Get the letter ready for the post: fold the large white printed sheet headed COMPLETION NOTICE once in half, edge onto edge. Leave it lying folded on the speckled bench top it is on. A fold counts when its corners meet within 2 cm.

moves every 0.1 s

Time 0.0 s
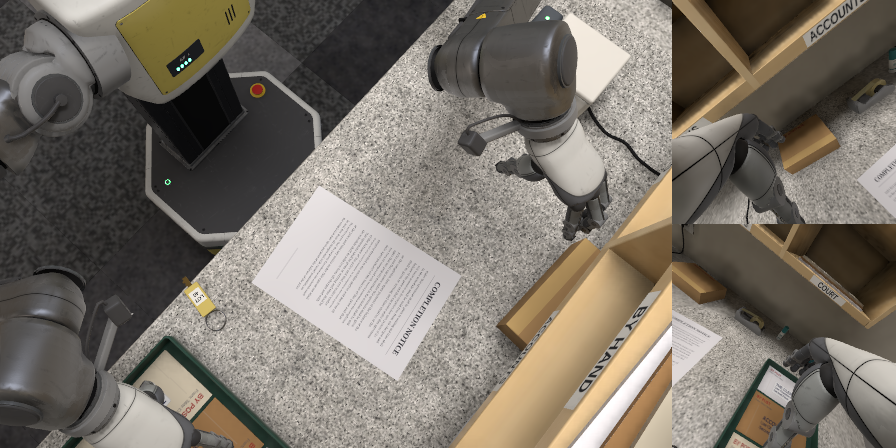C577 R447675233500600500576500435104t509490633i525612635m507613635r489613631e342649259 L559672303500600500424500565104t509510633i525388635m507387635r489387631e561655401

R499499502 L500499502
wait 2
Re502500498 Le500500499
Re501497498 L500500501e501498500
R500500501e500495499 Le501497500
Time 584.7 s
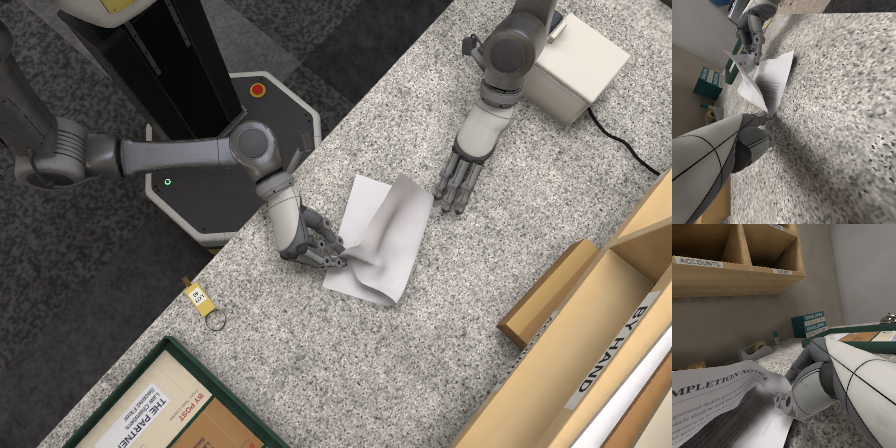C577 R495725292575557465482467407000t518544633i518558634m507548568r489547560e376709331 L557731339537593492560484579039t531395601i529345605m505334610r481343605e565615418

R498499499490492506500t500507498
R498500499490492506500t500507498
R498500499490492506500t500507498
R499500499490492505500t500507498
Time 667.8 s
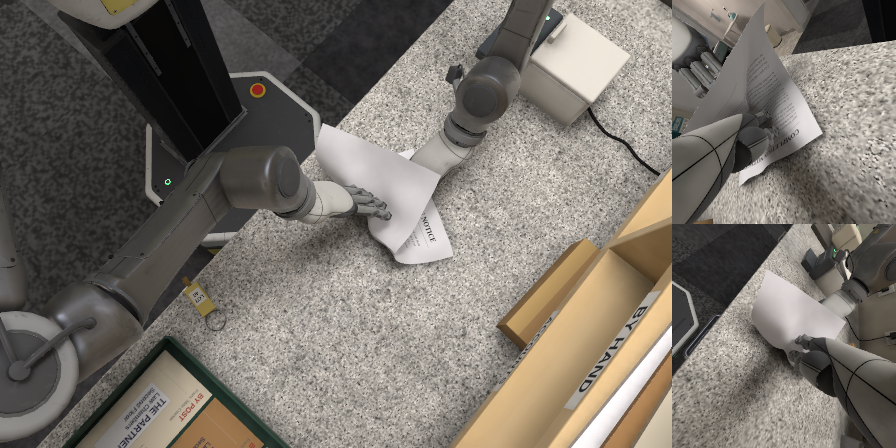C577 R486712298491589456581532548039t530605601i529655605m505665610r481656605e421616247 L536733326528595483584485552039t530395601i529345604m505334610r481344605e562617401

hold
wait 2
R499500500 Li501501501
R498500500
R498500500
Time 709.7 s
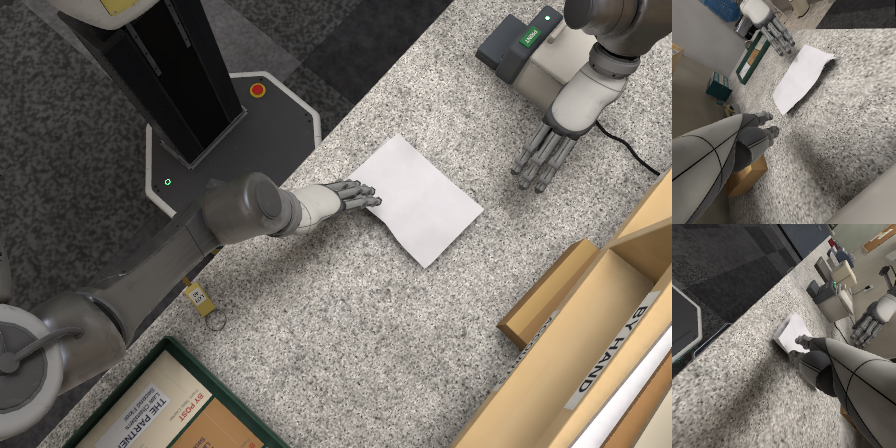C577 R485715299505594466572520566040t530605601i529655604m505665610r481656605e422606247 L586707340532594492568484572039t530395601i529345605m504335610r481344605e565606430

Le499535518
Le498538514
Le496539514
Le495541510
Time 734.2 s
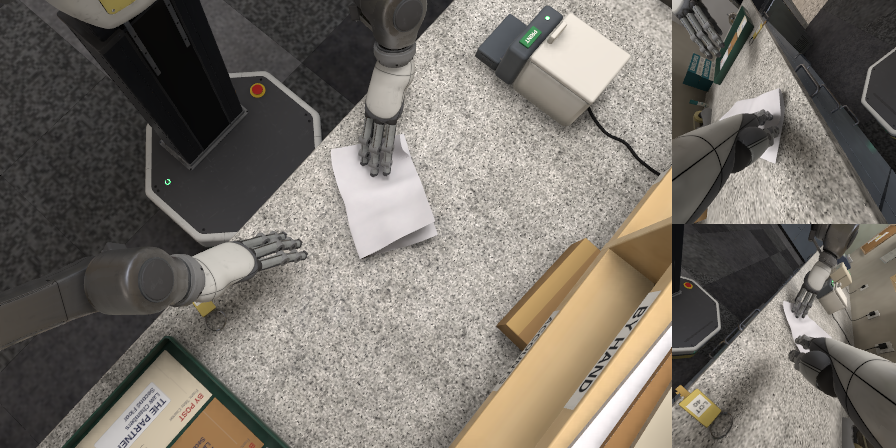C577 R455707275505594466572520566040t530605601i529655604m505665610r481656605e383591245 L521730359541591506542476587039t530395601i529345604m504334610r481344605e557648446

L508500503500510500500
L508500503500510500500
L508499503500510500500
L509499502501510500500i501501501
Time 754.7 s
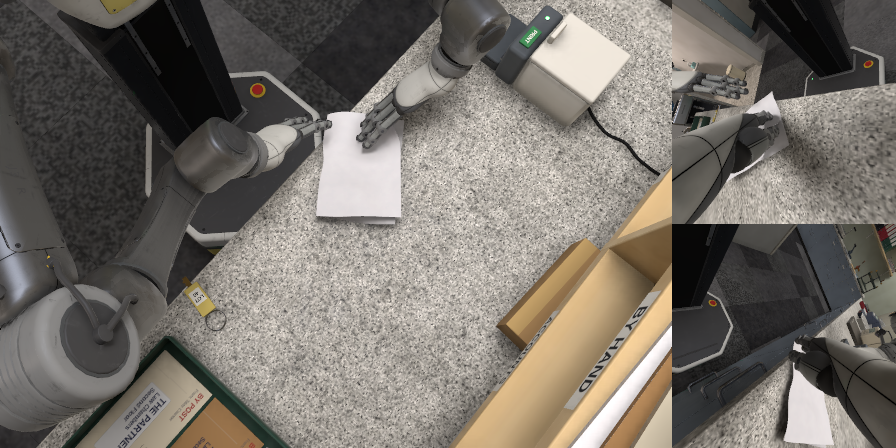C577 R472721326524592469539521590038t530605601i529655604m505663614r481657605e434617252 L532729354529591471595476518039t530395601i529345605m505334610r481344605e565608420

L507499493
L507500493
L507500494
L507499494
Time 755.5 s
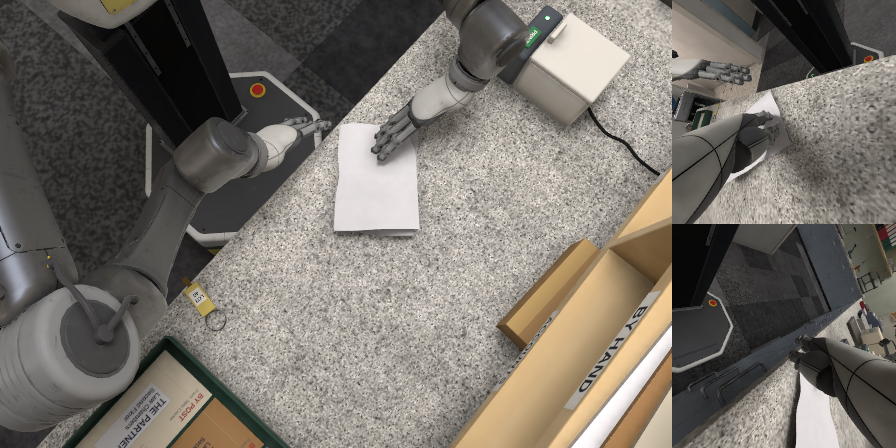C577 R472721326524592469539521590038t530605601i529655604m505663614r481657605e434617252 L538729348528591471595476518039t530395601i529345605m505334610r481344605e564603410

L507499493
L507500494
L506499494
L507499494
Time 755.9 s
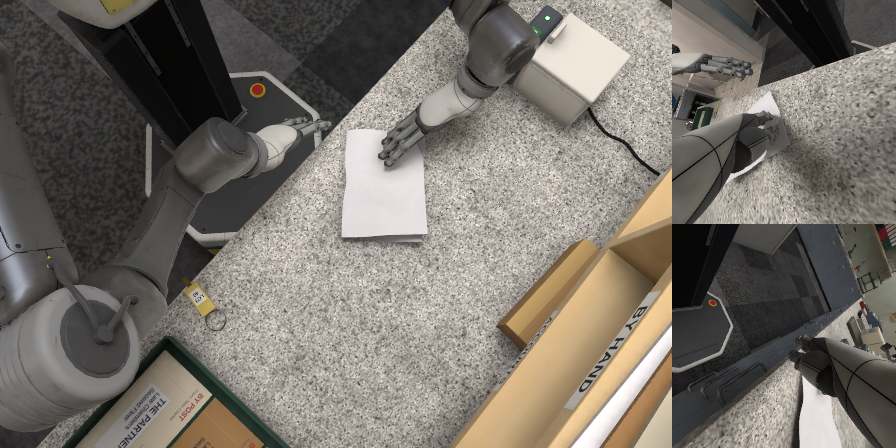C577 R472721326524592469539521590038t530605601i529655604m505663614r481657605e434617252 L542729345528591471595476518039t530395601i529345605m505334610r481344605e562601405

L507499494
L506499494
hold
L500500499
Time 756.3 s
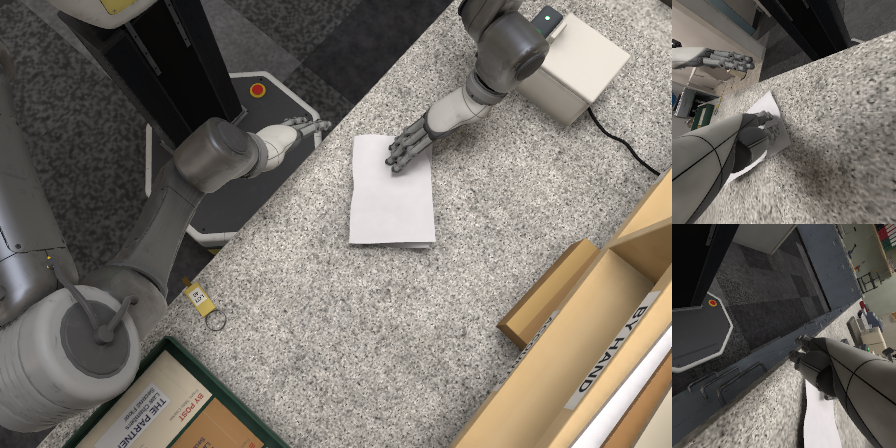C577 R472721325524592469539520590038t530605601i529655604m505663614r481657605e434617252 L545729343529591471595476518039t530395601i529345605m505335610r481344605e561599401

L499499501
L499498501
L499497501
L499497501
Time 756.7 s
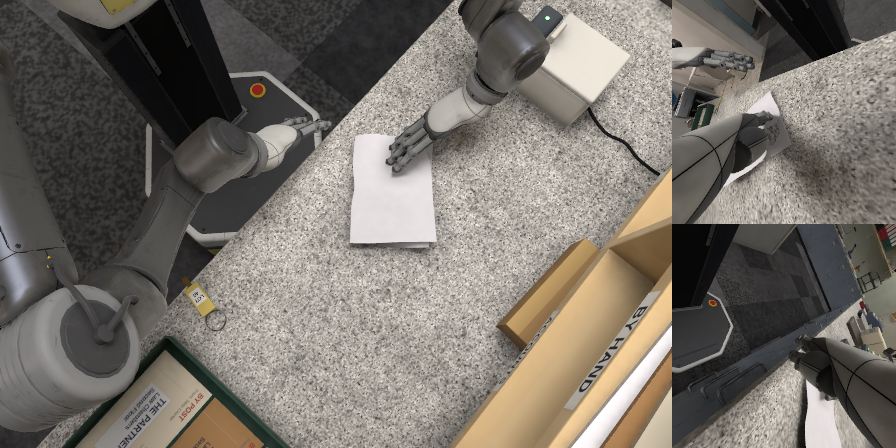C577 R472721326524592469539520590038t530605601i529655604m505663614r481657605e434617252 L545729343529591471595476518039t530395601i529345605m505335610r481344605e561599401

L499497501
L499497500
L499496500
L498496501
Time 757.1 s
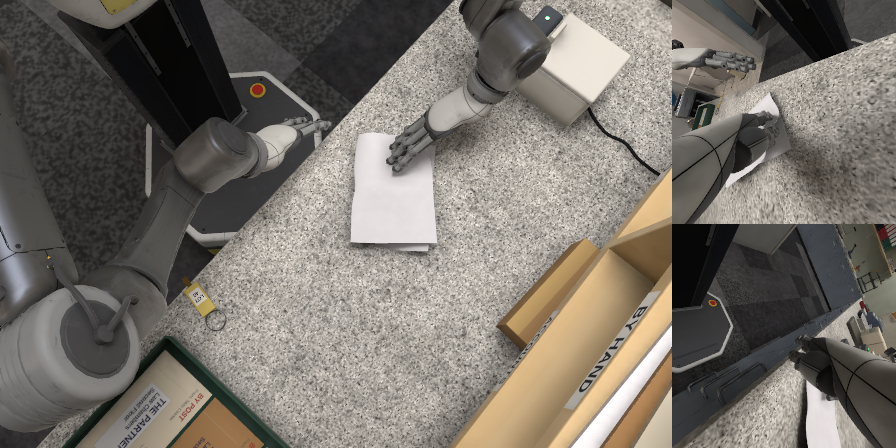C577 R472721326524592469539520590038t530605601i529655604m505663614r481657605e434617252 L545728343529591471595476518039t530395601i529345605m505335610r481344605e561598401

L498496501
L499497501
L499497501
L499497501
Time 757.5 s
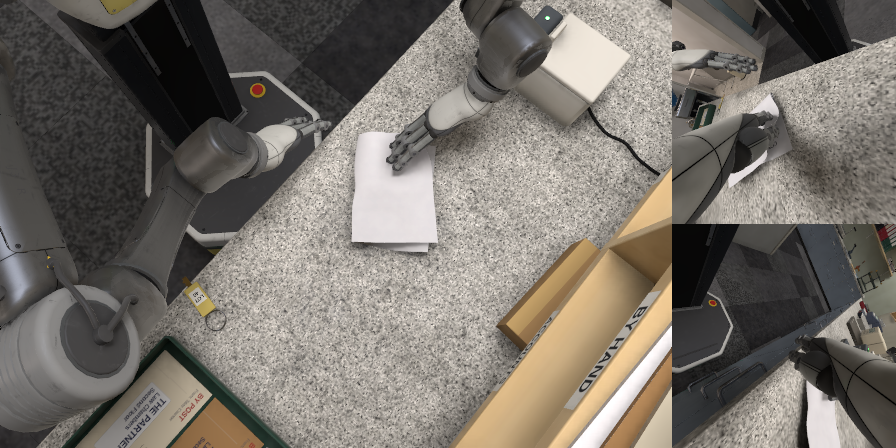C577 R472721326524592469539520590038t530605601i529655604m505663614r481657605e434617252 L545727343529591471595476518039t530395601i529345605m505335610r481344605e561597401

L499496501
L499496501
L499496500
L499496500
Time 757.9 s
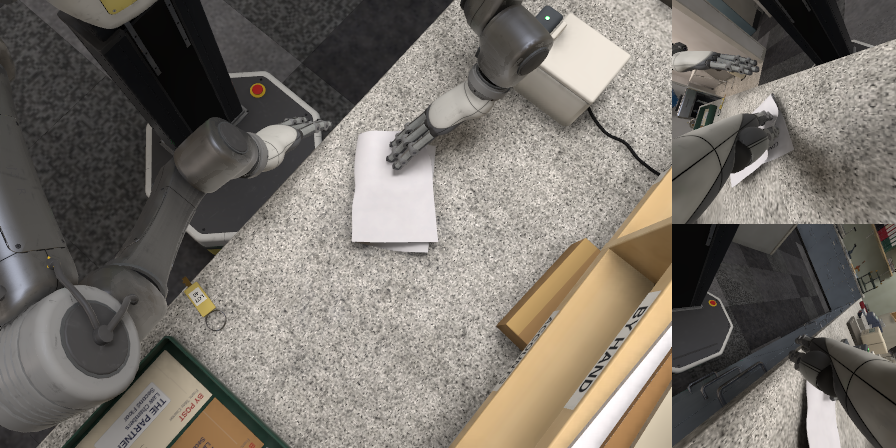C577 R472721326524592469539520590038t530605601i529655604m505663614r481657605e434617252 L545725343529591471595476518039t530395601i529345605m505335610r481344605e561595401

L499495500
L499495501
L499495501
L499495501
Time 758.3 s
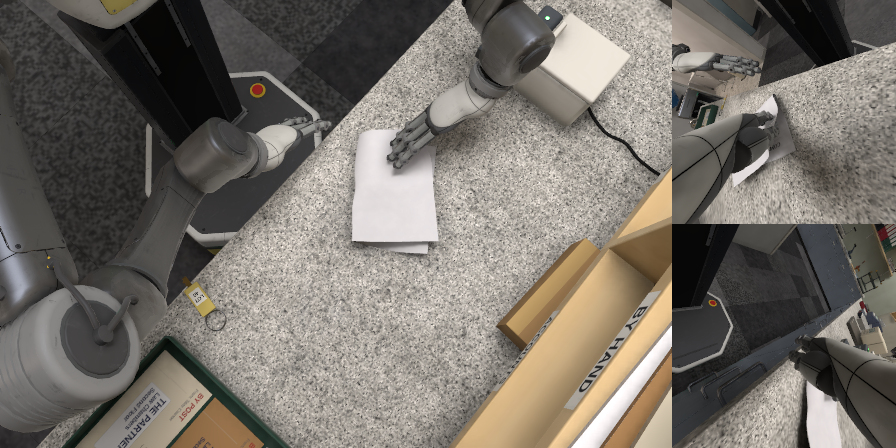C577 R472721326524592469539520590038t530605601i529655604m505663614r481657605e434617252 L545724343529591471595476518039t530395601i529345605m505335610r481344605e560594401

L499494501
L499493501
L499492501e499495500
L499491501e501498505
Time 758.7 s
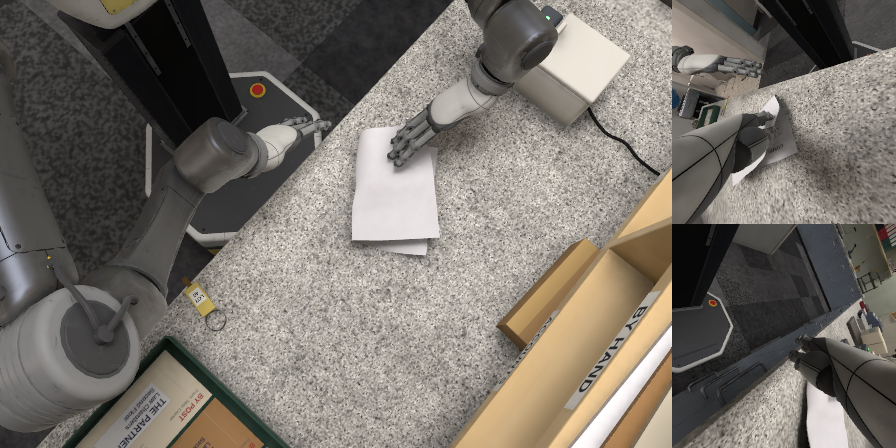C577 R472721325524592469539520590038t530605601i529655604m505663614r481657605e434617252 L545721343529591471595476518039t530395601i529345605m505335610r481344605e560591401

L500489501e501497506
L500488502e501496506
L500488502e501495507
L500488502e500494505
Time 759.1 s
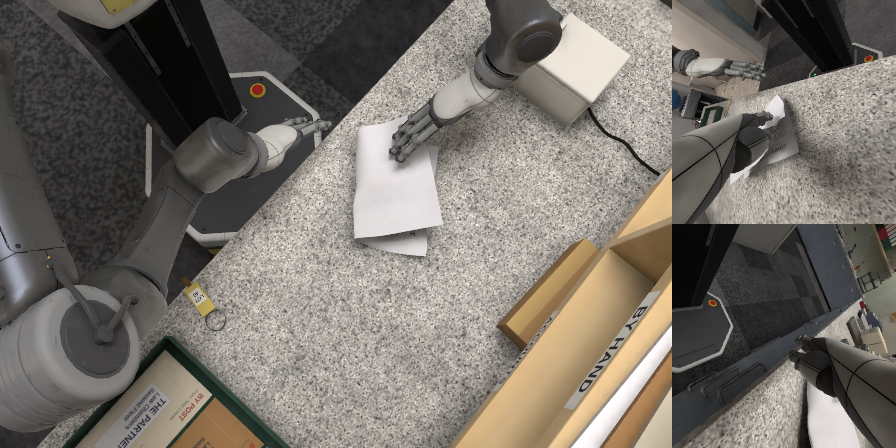C577 R472721326524592469539521590038t530605601i529655604m505663614r481657605e434617252 L545716344529591471595475518039t530395601i529345605m505335610r481344605e561589406

L500492501
hold
hold
hold
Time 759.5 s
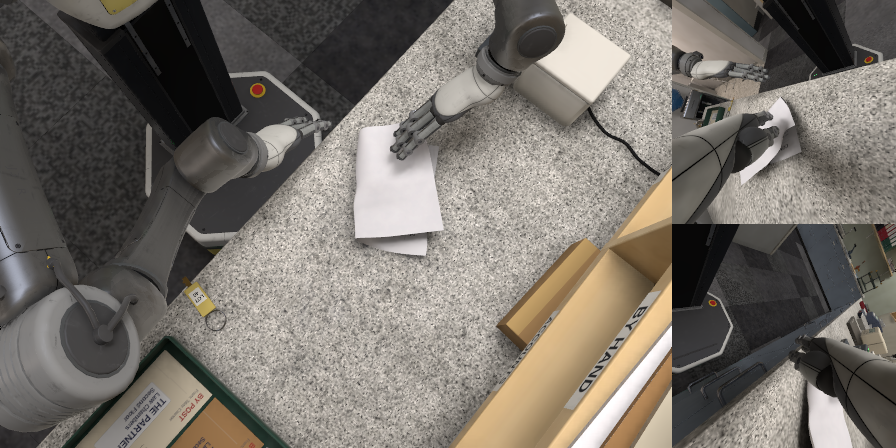C577 R472721326524592469539520590038t530605601i529655604m505663614r481657605e434617252 L545715344529591471595476518039t530395601i529345605m505335610r481344605e561588406

hold
hold
hold
hold
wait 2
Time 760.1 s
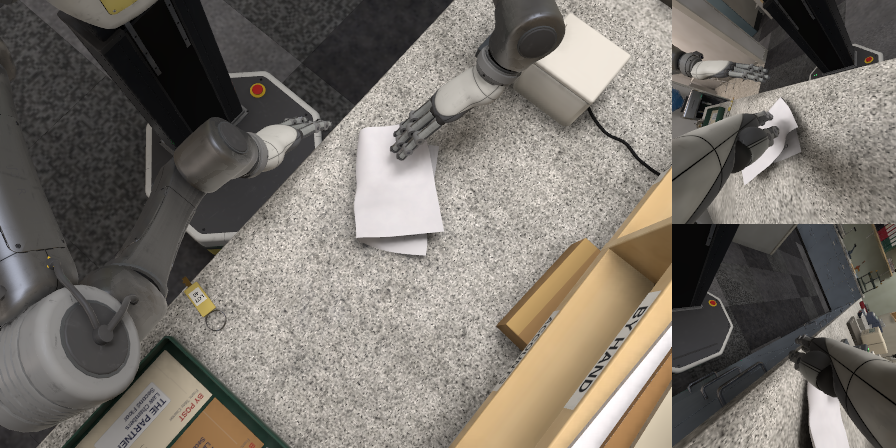C577 R472721326524592469539520590038t530605601i529655604m505663614r481657605e434617252 L545715344529591471595476518039t530395601i529345605m505335610r481344605e561588406

hold
L499499501
R498495499
R497480494500502503500
R497468489500503505500
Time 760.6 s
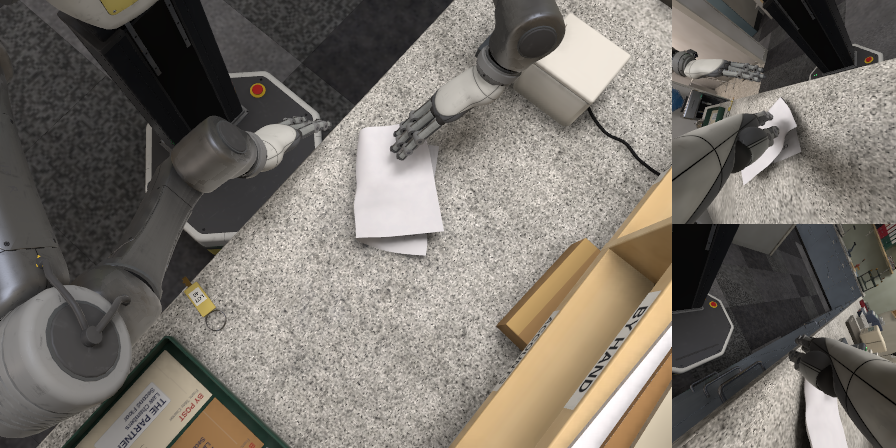C577 R472716324521593468540521589038t530605601i529655604m505662614r481657605e433613251 L545715344529591471595476518039t530395601i529345605m505335610r481344605e561588406

R498468485500504506500e500449502
R500477482500506506500e497458502
R503487475500511503500e486476497
R504493470501516500500
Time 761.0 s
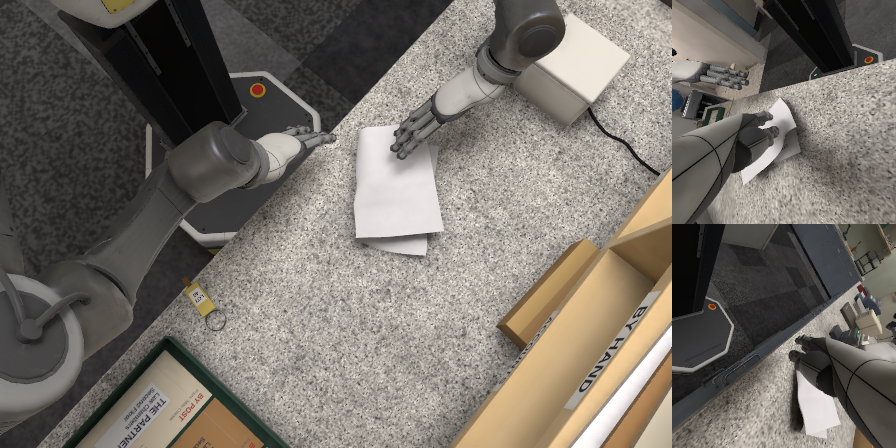C577 R472708315512594467549523584038t530605601i529655604m505662614r481657605e430597251 L546715344529591471595476518039t530395601i529345605m505335610r481344605e561588406

R507496463500518498500
R509497461500518498500
R509498464500518498500
R508498472500519498500
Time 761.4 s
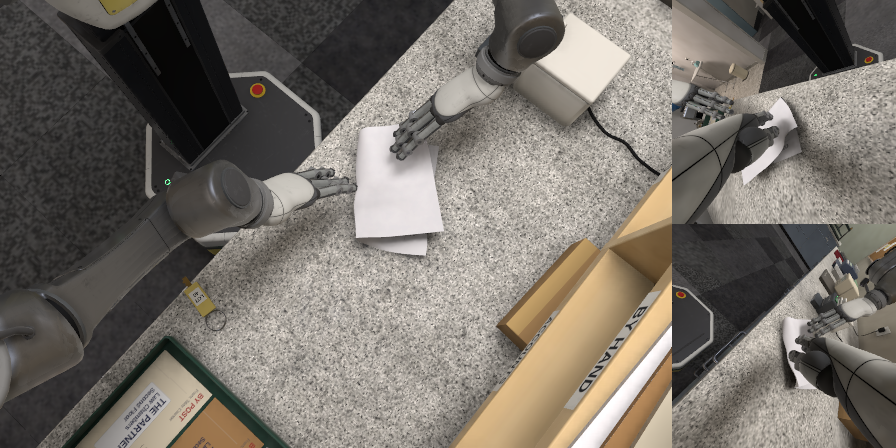C577 R476707299505594466570521568038t530605601i529655604m505662614r481657605e418596247 L545715344529591471595476518039t530395601i529345605m505335610r481344605e561588406

R505499484500519499500
R504499495500518499500
R503500505499518499500e509511500
R503500510499518499500e517513504
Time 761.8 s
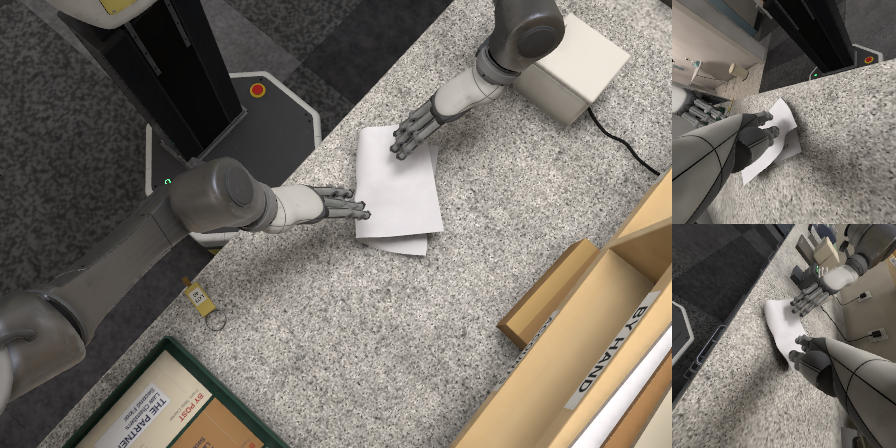C577 R477707297496594466586520546038t530605601i529655604m505662614r481657605e416599246 L545715344529591471595476518039t530395601i529345605m505335610r481344605e561588406

R504501514499518500500
R505501516499518500500
R505501518499518500500
R505502519499518500500
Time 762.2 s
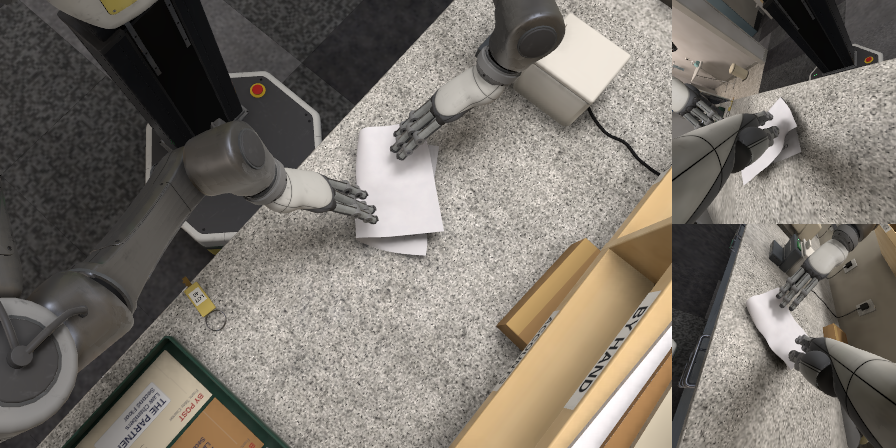C577 R479708304487594467595521521038t530605601i529655604m505662614r481657605e425606248 L545715344529591471595476518039t530395601i529345605m505335610r481344605e561588406

R505502519499518500500
R505502518499518499500e530515513
R505503516499518499500
R504503514499518500500
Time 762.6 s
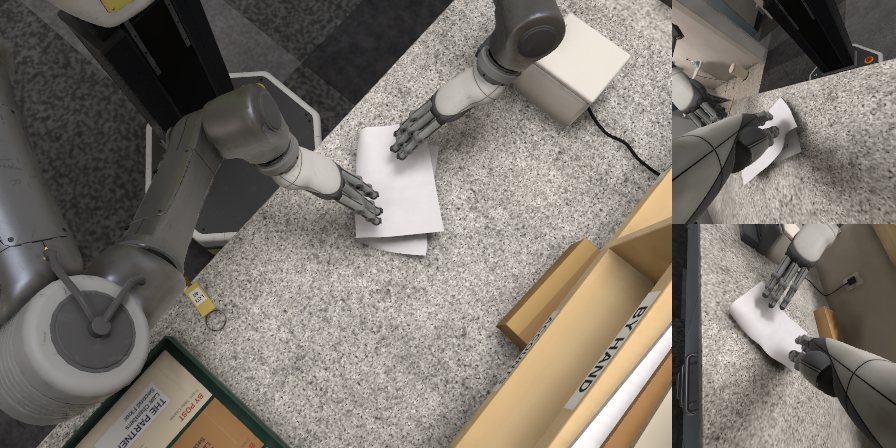C577 R481709311479593471598520494038t530605601i529655604m505662614r481657605e437613253 L545715344529591471595476518039t530395601i529345605m505335610r481344605e561588406

R502504511500518500500
R502504507500516500500
R501505504499511500500
R500508502499506500500
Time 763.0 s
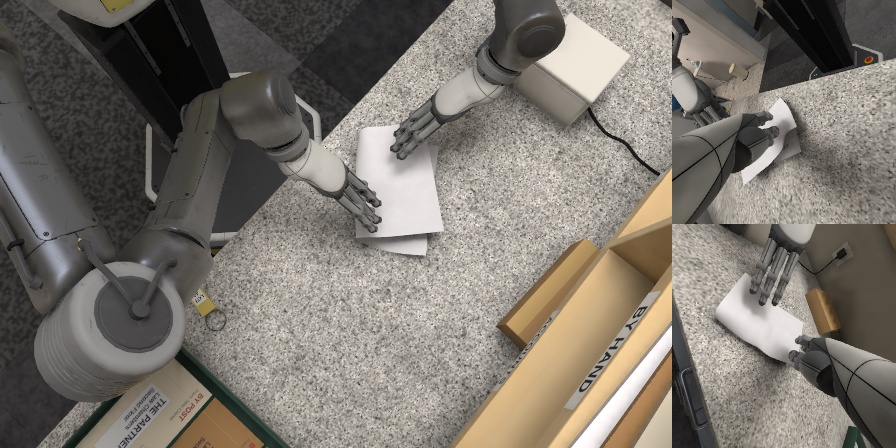C577 R482711314473593475594521475038t530605601i529655604m505662614r481657605e443619257 L545715344529591471595476518039t530395601i529345605m505335610r481344605e561588406

R499512501e503508502
R499514500
R499514500
R498513500
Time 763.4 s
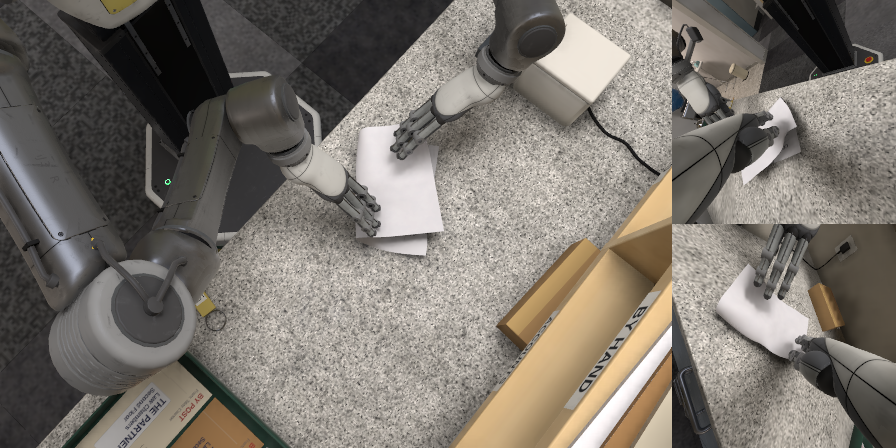C577 R482717314473593475594521474038t530605601i529655604m505662614r481657605e444623258 L545715344529591471595476518039t530395601i529345605m505335610r481344605e561588406

R496511500
R496510500
R495509501
R494508501
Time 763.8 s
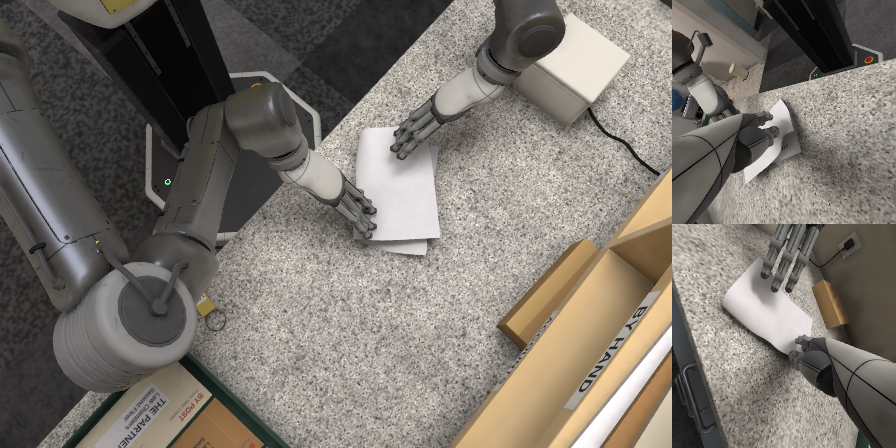C577 R481722314473593475594521474038t530605601i529655604m505662614r481657605e443628259 L545715344529591471595476518039t530395601i529345605m505335610r481344605e561588406

R493508500
R494508500e498505500
R495508500e499504500
R495508500e499504500
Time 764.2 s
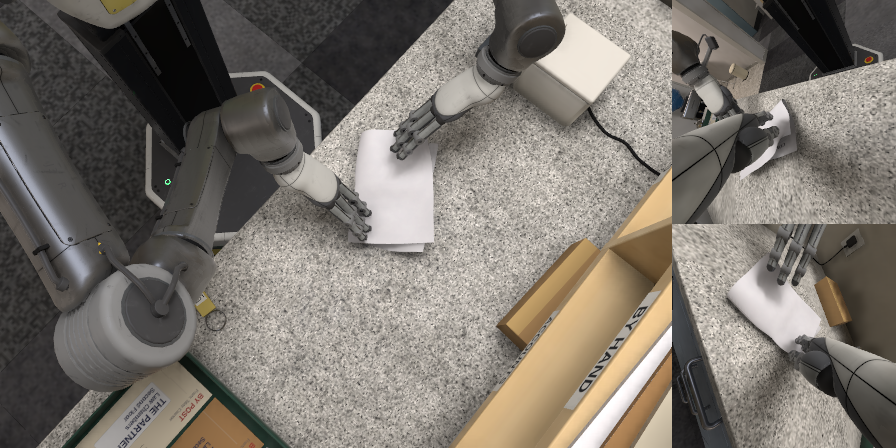C577 R479725313473593475594521474038t530605601i529655604m505662614r481657605e442630259 L545715344529591471595476518039t530395601i529345605m505335610r481344605e561588406

R495508500
R496507500
R497507500
R498506500
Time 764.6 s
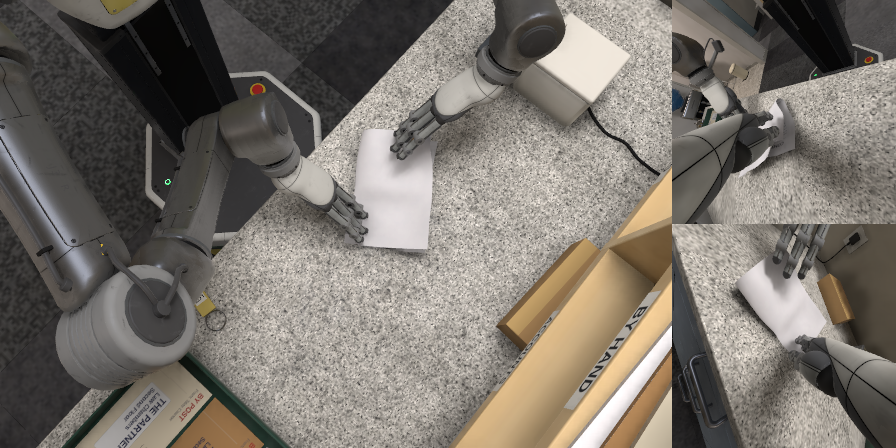C577 R478729313473593475594521474038t530605601i529655604m505662614r481657605e442633259 L545715344529591471595476518039t530395601i529345605m505335610r481344605e561588406

R498504500
R499503500
R499502500
hold
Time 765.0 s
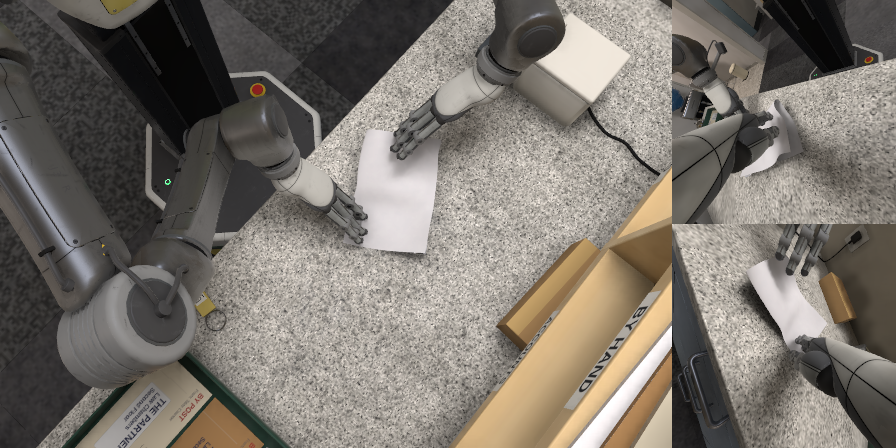C577 R478730313473593475594521474038t530605601i529655604m505663614r481657605e441634259 L545715344529591471595476518039t530395601i529345605m505335610r481344605e561588406

R499500501
Rm500504495
Rm500503496
R499499500m500504495
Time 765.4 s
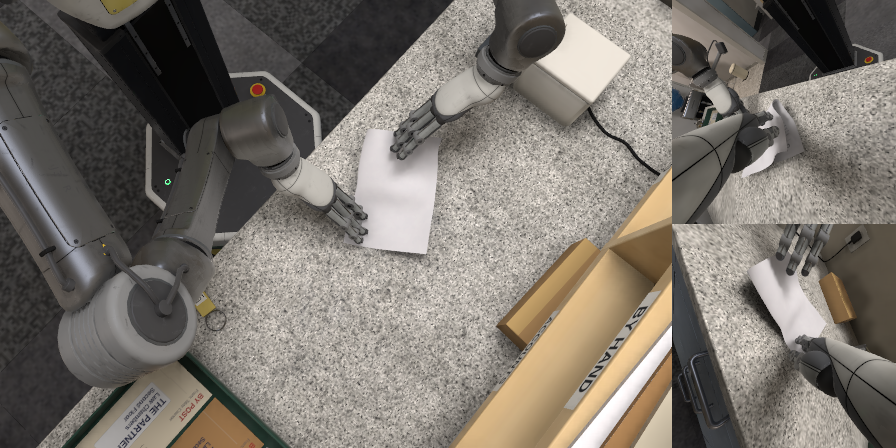C577 R478730313473593475594521474038t530605601i529655604m505663614r481657605e441635259 L545715344529591471595476518039t530395601i529345605m505335610r481344605e561588406

Rm500503496
hold
hold
hold
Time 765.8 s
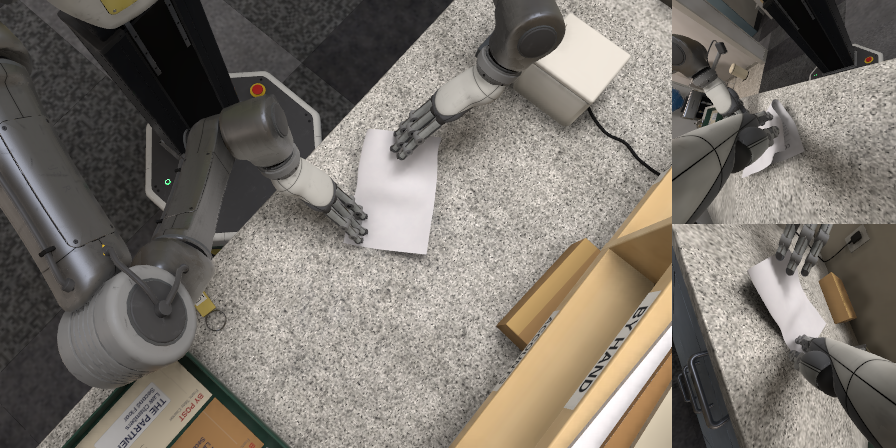C577 R478730313473593475594521474038t530605601i529655604m505663614r481657605e441634259 L545715344529591471595476518039t530395601i529345605m505335610r481344605e561588406

hold
L495492498498502496500
L491485496497504492500
L488486497497505490500
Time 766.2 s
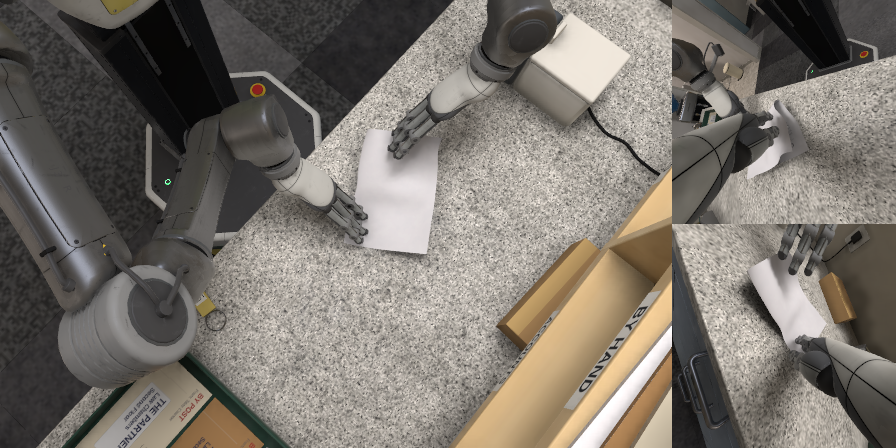C577 R478730313473593475594521474038t530605601i529655604m505663614r481657605e441634259 L544712343533589468594471516039t530395601i529345605m505335611r481344605e561586407

Rm500503496 L487491498498505491500
L486497499499503495500
L485502500
L489506501
